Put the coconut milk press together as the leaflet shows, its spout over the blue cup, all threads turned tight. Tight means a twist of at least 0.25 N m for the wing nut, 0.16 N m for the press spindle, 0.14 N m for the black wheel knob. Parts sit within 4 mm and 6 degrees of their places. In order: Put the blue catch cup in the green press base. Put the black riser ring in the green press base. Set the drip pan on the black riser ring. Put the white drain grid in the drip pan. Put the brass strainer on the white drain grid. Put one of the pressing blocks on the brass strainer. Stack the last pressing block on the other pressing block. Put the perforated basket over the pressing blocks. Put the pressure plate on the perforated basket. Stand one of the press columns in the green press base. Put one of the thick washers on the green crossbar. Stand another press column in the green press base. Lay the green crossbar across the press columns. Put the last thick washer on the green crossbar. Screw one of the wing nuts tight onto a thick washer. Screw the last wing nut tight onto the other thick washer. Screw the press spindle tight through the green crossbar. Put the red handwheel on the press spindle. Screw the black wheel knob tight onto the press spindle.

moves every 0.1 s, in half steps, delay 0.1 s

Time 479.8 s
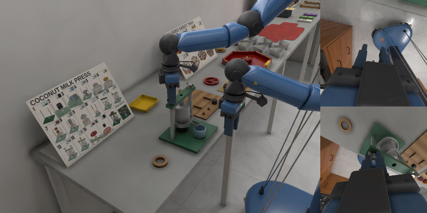C532 R503647489500600500498500600016e579581513 L553655447500600500557500582034e628615428

R500498500500614500500
R500498500500614500500
R500498500500616500500
R500498500500616500500
R500498500500614500500
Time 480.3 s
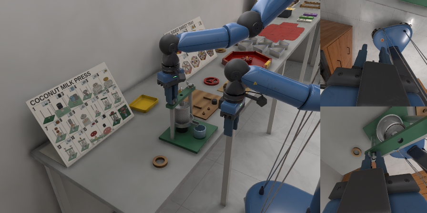C532 R503647489500600500588500548016e579581513 L553655447500600500557500582034e628615428

R500498500500614500500
R500498500500614500500
R500498500500614500500
R500498500500614500500
R500498500500608500534
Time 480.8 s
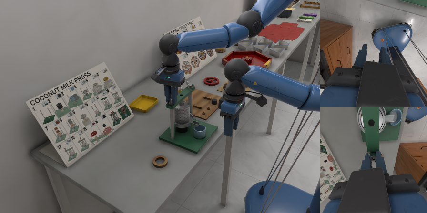C532 R503647489500600500583500444016e579581513 L553655447500600500557500582034e628615428

R500498500500576500500
R500498500500542500500
R500498500500518500500
hold
hold
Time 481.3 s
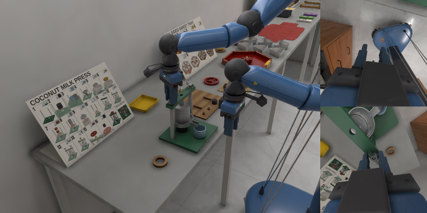C532 R503646489500600500546500411034e579580513 L553655447500600500557500582034e628615428

R502500499
hold
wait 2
R500500500500450500500
R500500500500400500500
R500498500500384500500
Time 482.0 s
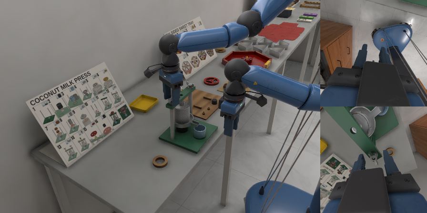C532 R503647489500600500559500419050e579580513 L553655447500600500557500582034e628615428

R500498500500384500500
R500500500500382500500
R501500502500382500500
R503500501500382500500
R502500499500382500500
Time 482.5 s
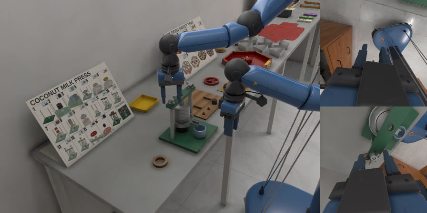C532 R503646489500600500598500518050e579581513 L553655447500600500557500582034e628615428

R500500500499382498500
R500498500500382500500
R500498500500384500500
R502500499500382500500
R500500500500382500500
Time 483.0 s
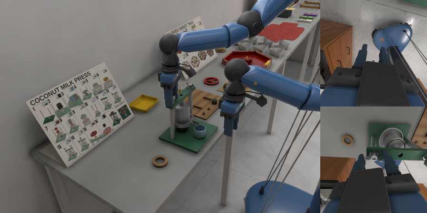C532 R503647489500600500527500596050e579581513 L553655447500600500557500582034e628615428

R500500500500384500500
R500498500500382500500
R500498500500382500500
R500500500500382500500
R500500500500382500500
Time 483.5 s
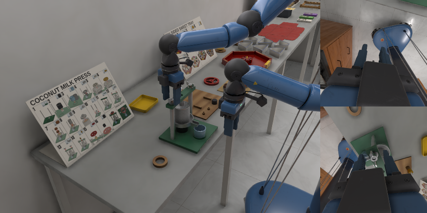C532 R503646489500600500425500566050e579580513 L553655447500600500557500582034e628615428

R500498500500384500500
R500498500500382500500
R500500500501382502500
R500500500501382502500
R502500499500382500500
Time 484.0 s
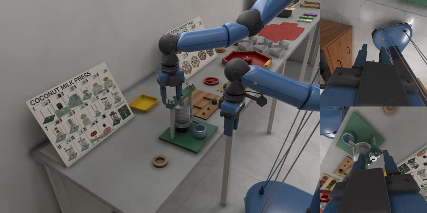C532 R503647489500600500408500461050e579580513 L553655447500600500557500582034e628615428

R502498499499384498500
R501500502500384500500
R501500502500388500460
R500500500500420500460
R500498500500458500460
